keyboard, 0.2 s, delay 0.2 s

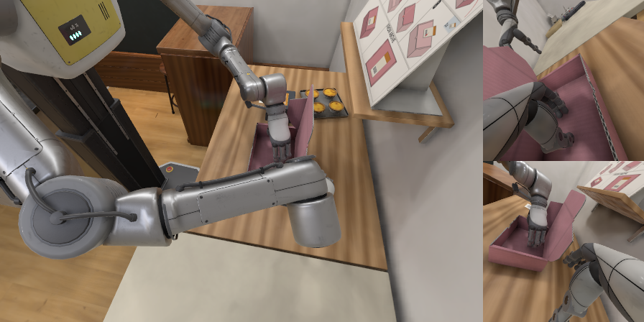R 151 543 260, -1 99 14, 54 -11 83, 104, tips 9 -10 133, 25 113 135, 7 113 135, -12 113 131. L 108 639 495, 9 100 0, -16 2 99, 38, tips 14 -23 134, 25 -77 135, 7 -78 135, -11 -78 132. Base. Camera 1478, -2 81 58, 100 3 0

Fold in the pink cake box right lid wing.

R> a5 f1 w1 i1 L> x18
